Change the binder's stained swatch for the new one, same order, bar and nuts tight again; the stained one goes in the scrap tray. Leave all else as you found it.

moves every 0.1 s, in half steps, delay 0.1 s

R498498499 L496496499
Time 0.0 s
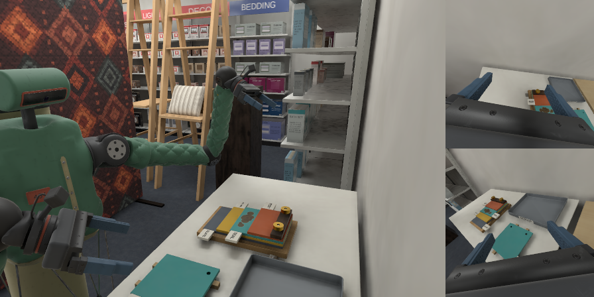C518 R455585364584543532534505406110e344667326 L541544513570547446444491418110e479622610

R498494499 L496492499
R496484501e503488503 L496484499e500486500
R496470501e501474504 L496470501e500474500
R496458499e501462504 L496456501e500462500
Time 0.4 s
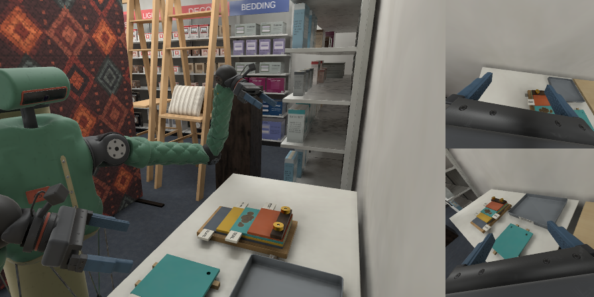C518 R455582364584543532534505406110e345664326 L541541513570547446444491418110e479618610

R496450499e504454501 L496448499e501450502
R498444499e508450498 L498442499e501444504
R498448499e506454500 L498446499e501450502
R498450501e507456502 L496450501e501452502
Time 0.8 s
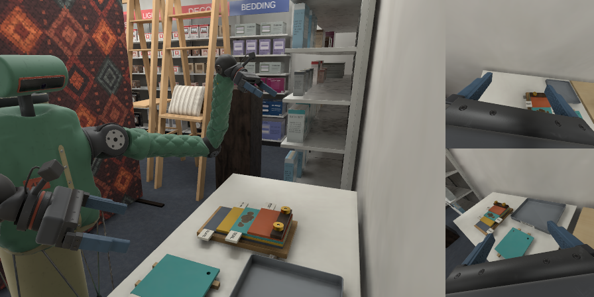C518 R455571364584543533534505406110e345654326 L541530513570547446444491418110e480607610

R498454501e504458501 L496454501e499458502
R496458499e502462501 L496456501e500460500
R496458499e503464503 L496458499e500462500
R496456499e503462503 L496456499e500460500
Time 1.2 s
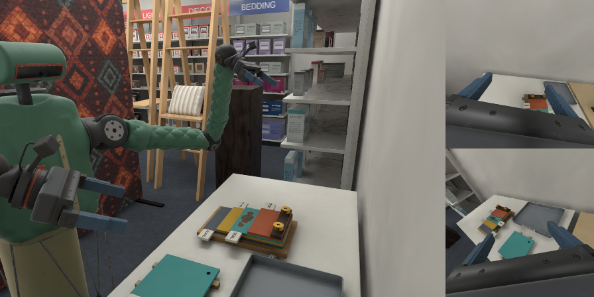C518 R455562364584543533534505406110e345645326 L541522513570547446444491418110e479598610

R498458501e501460504 L496456499e500460500
R498456501e501460504 L496454499e500458500
R496452499e503456503 L496452499e500454500
R496452499e502456501 L496452501e500454500
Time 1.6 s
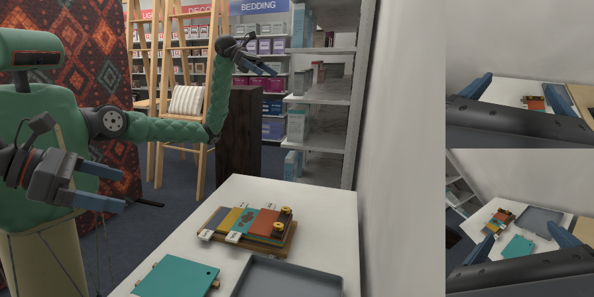C518 R455553364584543532534505406110e345636326 L541512513570547446444491418110e479589610

R496462499e499464504 L496460501e499464498
R498472499e496474507 L498470499e499476496
Le499488498
hold
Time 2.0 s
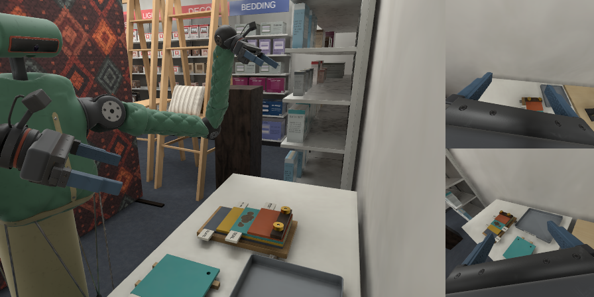C518 R455547364584543532534505406110e344630326 L541507513570547446444491418110e479584609

R496498501
hold
hold
hold
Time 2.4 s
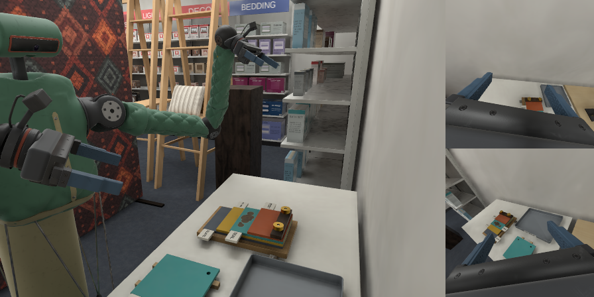C518 R455547364584543532534505406110e344630326 L542507513570547446444491418110e479584610

Re482482480
Re458462456
Re448448447
R496496499e449446448
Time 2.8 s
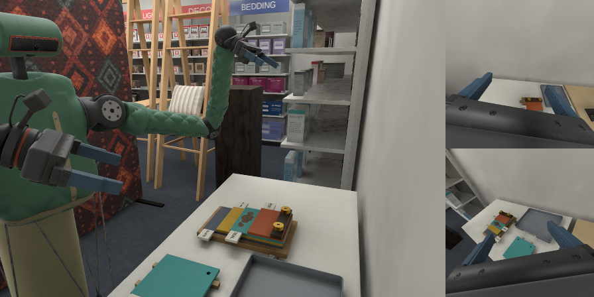C518 R455547364584543532534505406110e336623319 L542507513570547446444491418110e479584609

Re452444452
Re453440454
Re456442457
Re457440461
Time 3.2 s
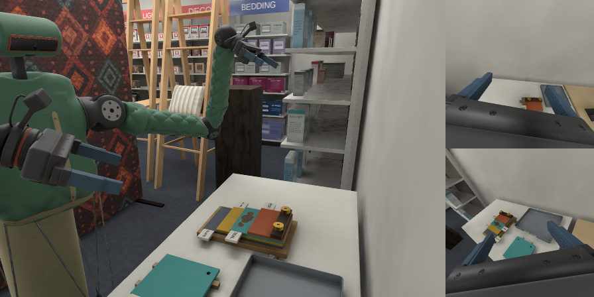C518 R455547364584543532534505406110e325610309 L542507513570547446444491418110e479584609

Re460438464
Re463434467
Re466436470
Re469436474
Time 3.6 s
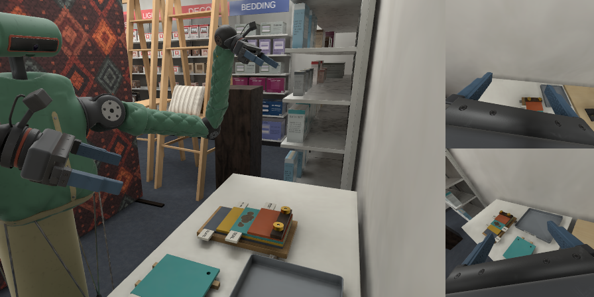C518 R455547364584543532534505406110e316596301 L541507513570547446444491418110e479584609

Re470438476
Re473438479
Re476440482
Re479442485
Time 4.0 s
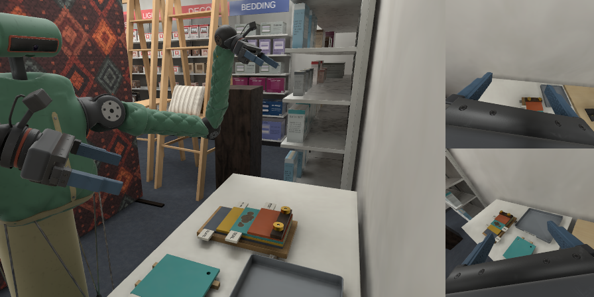C518 R455547364584543532534505406110e308582296 L542507513570547446444491418110e479584609

Re481440487
Re480442487
Re484444490
Re483444491
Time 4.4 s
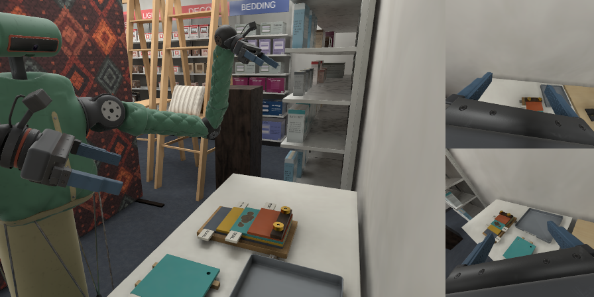C518 R455547364584543532534505406110e303569294 L542507513570547446444491418110e479584609

Re488444493
Re490448495
Re488448495
Re491446497
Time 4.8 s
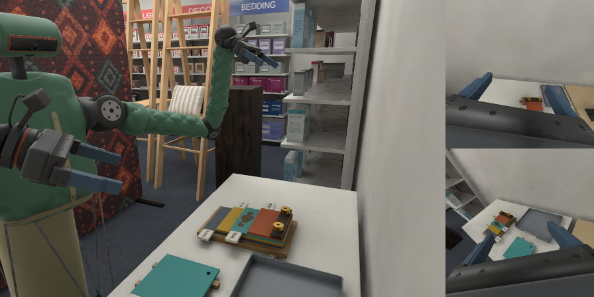C518 R455547364584543532534505406110e299557293 L542507513570547446444491418110e479585609

Re493448498
Re500462500
hold
hold
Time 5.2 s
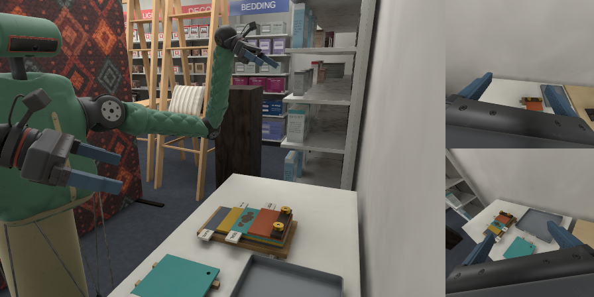C518 R455547364584543532534505406110e297548292 L542507513570547446444491418110e479584609

hold
hold
hold
R504502505503502503500
R512506511509506508495
